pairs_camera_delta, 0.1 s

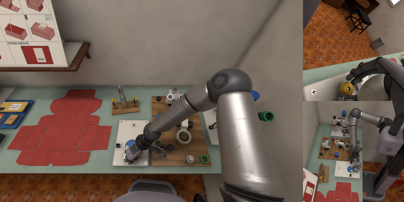R -75 266 591, 0 59 81, -87 39 -29, 26, tips 12 19 104, 20 57 105, 5 58 106, -8 34 49. Base. Camera 683, 0 -59 -81

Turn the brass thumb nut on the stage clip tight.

position x=+1 y=-1 z=+1 rotation rx=+0.0 ry=-16.7 rz=-23.7 grip=-6 thumb thumb_x=+0 thumb_y=+6 thumb_z=+0 index index_x=+0 index_y=-5 index_z=+0 middle middle_x=+0 middle_y=-6 middle_z=-1 ring ring_x=+0 ring_y=+0 ring_z=+6 | base forward=+0 left=+0 turn_left=+0.0
